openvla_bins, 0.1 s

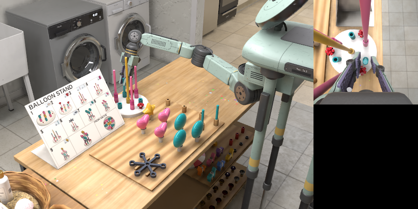R -175 -124 1948, -26 94 21, -79 -33 52, 28. Base. Camera 1068, -1 -84 -54

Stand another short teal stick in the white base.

128 115 119 128 128 128 59 128 128 128
